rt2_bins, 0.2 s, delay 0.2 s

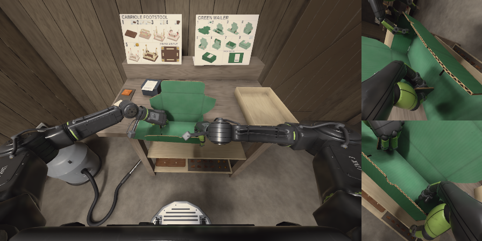R 423 -92 908, 1 1 -100, 99 14 1, 58, tips 15 11 124, 23 83 126, 7 84 125, -10 40 66, -22 39 59. L 531 106 883, 46 -3 -89, 9 100 1, 0, tips 11 -38 123, 22 -49 124, 6 -50 124, -10 -43 56, -22 -42 51. Base. Head 0 49. Camera 101 0 1409, 66 0 -75, 0 -100 0

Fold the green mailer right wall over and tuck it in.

0 126 131 128 128 128 120 103 128 128 128 128 128 128 128 128 128 129 128 127 128 128 128 132 127 128 127 128 120 255 128 128 128 128 128 128 128 128 128 128 128 128 128 128 128 128 128 128 128 128
